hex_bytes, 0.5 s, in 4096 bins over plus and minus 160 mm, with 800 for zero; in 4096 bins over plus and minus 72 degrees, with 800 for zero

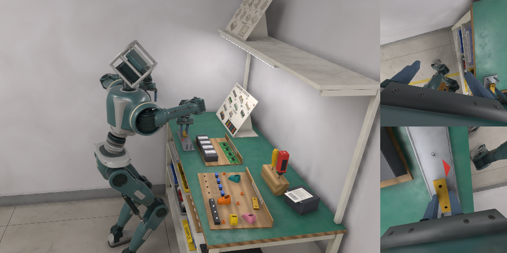R 8 965 1965, 0 100 0, -98 0 -18, 25. L -268 814 2189, 1 100 0, 96 -1 -27, 110. Base. Camera 997, 2 42 91, 100 -5 0

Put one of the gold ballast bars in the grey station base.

7FA7FE87D800800800FBC800800800800800800000800800800
